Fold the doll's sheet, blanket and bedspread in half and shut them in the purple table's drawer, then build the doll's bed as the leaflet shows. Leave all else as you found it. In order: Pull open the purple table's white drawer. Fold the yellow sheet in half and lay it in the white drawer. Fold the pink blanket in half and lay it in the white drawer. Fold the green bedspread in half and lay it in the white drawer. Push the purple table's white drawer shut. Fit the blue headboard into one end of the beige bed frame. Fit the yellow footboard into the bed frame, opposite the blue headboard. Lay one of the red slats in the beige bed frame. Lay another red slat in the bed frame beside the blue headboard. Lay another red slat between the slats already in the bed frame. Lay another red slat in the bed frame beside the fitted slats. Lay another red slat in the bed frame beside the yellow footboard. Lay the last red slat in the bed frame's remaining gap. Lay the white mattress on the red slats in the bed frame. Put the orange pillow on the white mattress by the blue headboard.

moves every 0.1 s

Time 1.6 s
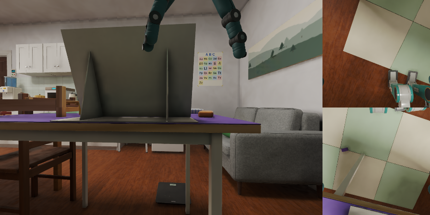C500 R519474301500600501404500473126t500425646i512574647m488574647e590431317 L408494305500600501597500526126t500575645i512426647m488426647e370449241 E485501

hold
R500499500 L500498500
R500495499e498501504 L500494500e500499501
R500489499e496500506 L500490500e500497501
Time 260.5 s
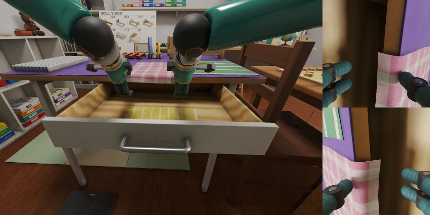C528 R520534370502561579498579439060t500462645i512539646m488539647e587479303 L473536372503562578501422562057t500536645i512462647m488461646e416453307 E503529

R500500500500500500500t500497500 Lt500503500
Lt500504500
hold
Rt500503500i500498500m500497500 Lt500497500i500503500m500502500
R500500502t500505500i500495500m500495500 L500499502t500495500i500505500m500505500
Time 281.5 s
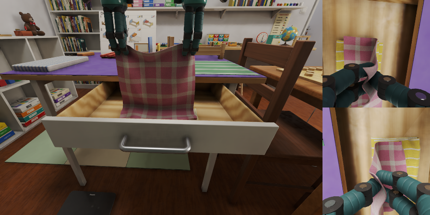C528 R522507353500600508497508400000t500498645i512508644m488505647e583452306 L477508355500600509503491600000t500498643i512491645m488490645e420431304 E503529

R501513509 L500513509
R500512508 L500513509
R500514508 L500514508
R501514508501500500500 L501513508501500500500
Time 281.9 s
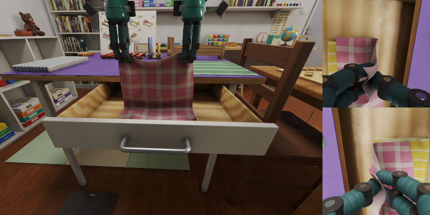C528 R523513357500600508497508400000t500498645i512507644m488505647e581454306 L477514359500600509503491600000t500498643i512491645m488490645e423435306 E503529

R501515507 L500514508
R501514507 L500515507
R500514507501500500500 L500515506501500500500
R500515505 L500515504
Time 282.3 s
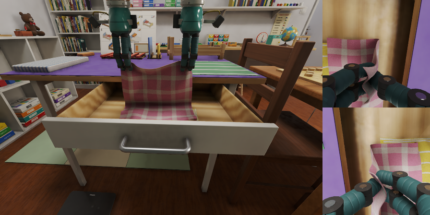C528 R523519360500600510497510401000t500498645i512508644m488505647e580458307 L477521362500599510503490599000t500498643i512491645m488490645e425439307 E503529

R500515502501500500500 L500514503502500500500
R500515499502499500500 L500516500502500500500
R500516498503499500500 L500516498503500500500
R500516496504500500500 L500516496504500499500
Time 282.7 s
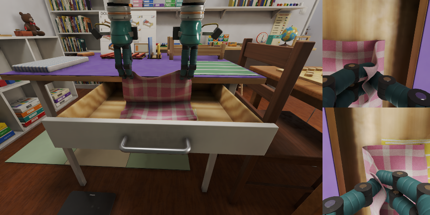C528 R523526360500599513497513401000t500498645i512508644m488505647e580462306 L477527362500599514503486599000t500498643i512491645m488490645e425442308 E503529

R499515495505500500500 L500515495504500499500
R500514494504500500500 L499514494504500500500
R500512493503500500500 L499512493504500500500
R500511491503500500500 L500511491503500500500
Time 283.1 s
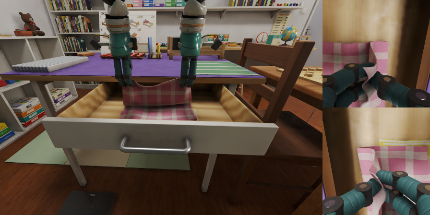C528 R523531358500598518497518402000t500498645i512508644m488505647e583464306 L477532360501598519503481598000t500498643i512491645m488490645e423443308 E503529

R499511489503500500500e507501498 L500510489503500500500
R500509488502500500500 L499509489503500500500
R500507488502500500500 L499507489e498497499
R500506489 L499506489501500500500e499496499
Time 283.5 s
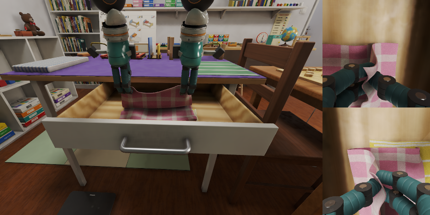C528 R523536352500597522497522403000t500498645i512508644m488505647e586466305 L477537355501597523503477597000t500498643i512491645m488490645e421443307 E503529

R499505490501500500500 L500505489501500500500
R499505491501500500500 L500505491501500500500
R499503493 L500503493
R500501496 L500501495
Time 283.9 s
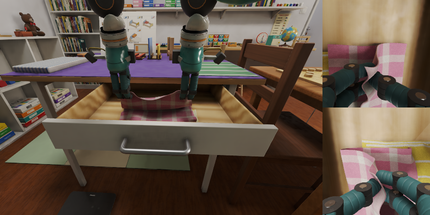C528 R522538349500597524497524403000t500498645i512508644m488505647e588466304 L477539351501597524503476597000t500498643i512491645m488490645e420443307 E503529

R500500497
L499500499
R500500500
L500500500
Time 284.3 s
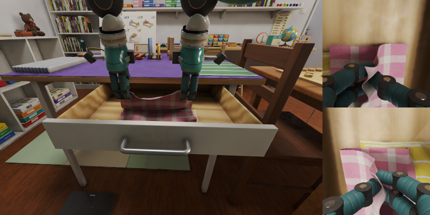C528 R522538348500597523497523403000t500498645i512508644m488505647e588466304 L477539350501597524503476597000t500498643i512491645m488490645e420443306 E503529

R500500500501500500500
hold
hold
L500500500501500500500
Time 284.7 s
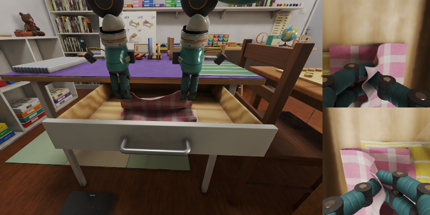C528 R522538348500597524497524403000t500498645i512508644m488505647e588466304 L477539351501597524503476597000t500498643i512491645m488490645e420443306 E503529

hold
R500501499501500500500 L500501498501500500500
R500502497502500500500 L500503496502500500500
R500504495503500500500 L499504494504500500500
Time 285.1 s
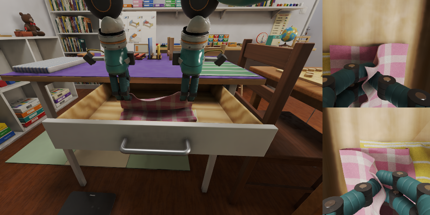C528 R522539348500596526497526404000t500498645i512508644m488505647e589467304 L477540349501596527503473596000t500498643i512491645m488490645e420443306 E503529

R500505494505500499500 L499505492505500500500
R500506493505501499500 L500506492506500500500
R500507493505501500500 L500507491505500500500
R500507493506500500500 L500507492505500500500
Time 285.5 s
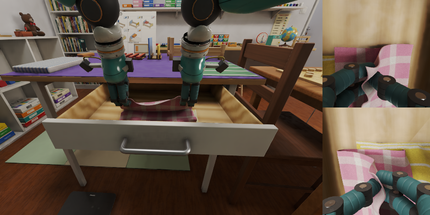C528 R522541345501594534496534406000t500498645i512508644m488505647e590468303 L477543346501594534503466594000t500498643i512491645m488490645e419443306 E503529

R500507493506500500500 L500507492506500500500e500503501
R500507494505500500500 L500507492506500500500e500503501
R501507494505500499500 L500507493505501500500e500504502
R501507495506500499500 L500507494505501500500
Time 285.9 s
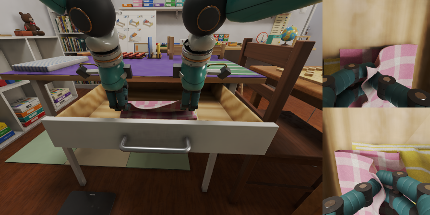C528 R523543343502591541497541409000t500498645i512508644m488506647e591469303 L477544343501591542504458591000t500498643i512491645m488490645e419444307 E503529

R500507495506500500500 L500508493506500499500
R500506496504500500500 L501506494505500499500
R500505496503500500500 L501504496503500500500
L501502498
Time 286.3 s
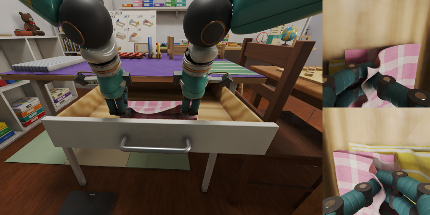C528 R523545341502588547497547412000t500498645i512508644m488506647e592472303 L477546341502588547503453588000t500498643i512491645m488490645e418447307 E503529

hold
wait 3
R500499501 L499499501
R500498502499500500500 L499498502
R500495503 L500495503499500500500
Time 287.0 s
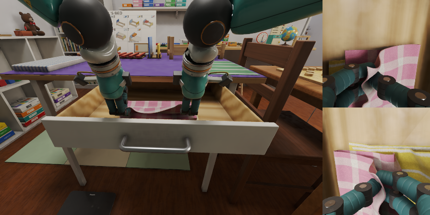C528 R523545341502589546497546411000t500498645i512508644m488506647e592472303 L477546341502588547503453588000t500498643i512491645m488490645e418447307 E503529

R500492504498500500500 L501492504497500500500
R500490505497500500500 L500489506496500500500
R500488506496500500500e499488501 L500488507496500500500
R500487508496500500500e500487501 L500487508496500500500
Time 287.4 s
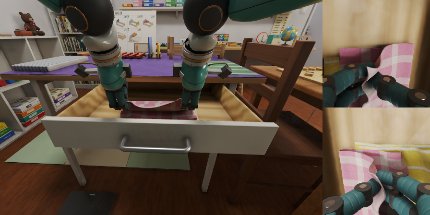C528 R523541343502591542497542410000t500498645i512508644m488506647e591468303 L477542343501590543503457590000t500498643i512491645m488490645e418443306 E503529

R500486509496500500500 L500486509496500500500
R500488509496500500500 L500488509495500500500
R500487510496500500500 L500487511496500500500e502490498
R501489510495500500500 L500489510496500500500e504492499
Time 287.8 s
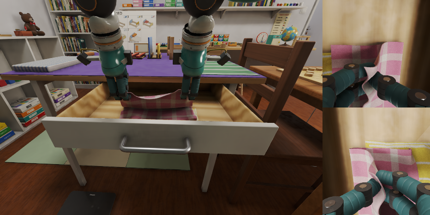C528 R523536347502593538497538407000t500498645i512508644m488506647e590464304 L477537347502593538503462593000t500498643i512491645m488490645e418439305 E503529

R500488511496500501500 L501489510496500500500e503493499
R500488512496500501500 L501488511495500500500e504495500
R501488513495500500500 L501487514495500500500
R501489514495500500500 L500489514495500500500
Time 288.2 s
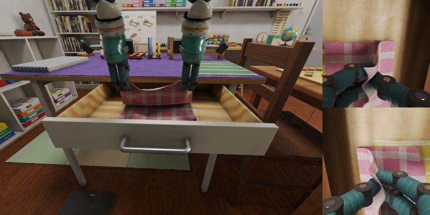C528 R523531352501595530497530405000t500498645i512508644m488505647e589462304 L477532352502595531503469595000t500498643i512491645m488490645e420437305 E503529

R501489514495500500500 L500490514495500500500
R501491513496500500500 L501491513496500501500
R500495512 L501494512497500501500
R501501511 L500500511499500500500
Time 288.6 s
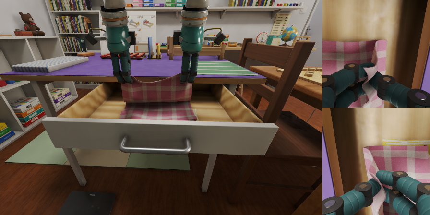C528 R523527358501597525497525403000t500498645i512508644m488505647e586461305 L477528358501597525503475597000t500498643i512491645m488490645e422437306 E503529

R501506509501500500500 L500507509501500500500
R500512505503500500500 L500513505503500500500
R500515502504500500500 L500515502505500500500
R500516497505500499500 L500515497505500500500
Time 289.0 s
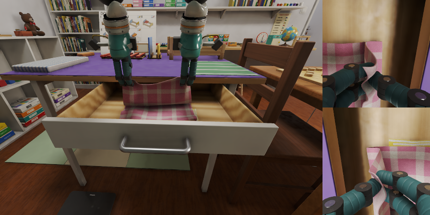C528 R523531360501596528497528404000t500498645i512508644m488505647e585463305 L477533360501596528503472596000t500498643i512491645m488490645e422440307 E503529

R499515494506500499500 L500514494506500500500
R500514491506500500500 L499514491506500500500
R500513490506500500500 L499514490506500500500e500500500
R500512489506500500500 L500513489506500499500
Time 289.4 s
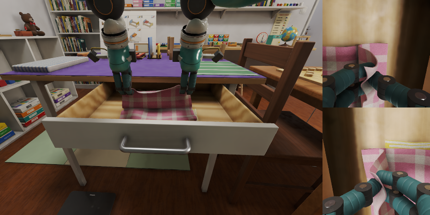C528 R523538357501593536497536407000t500498645i512508644m488506647e587466304 L477539357501593536503464593000t500498643i512491645m488490645e422441307 E503529

R499512488506500500500 L500512489506500499500
R499512488506500500500 L498512489506500500500
R499511488505500500500 L499511489506500500500
R500510489505500499500 L500510488505500500500
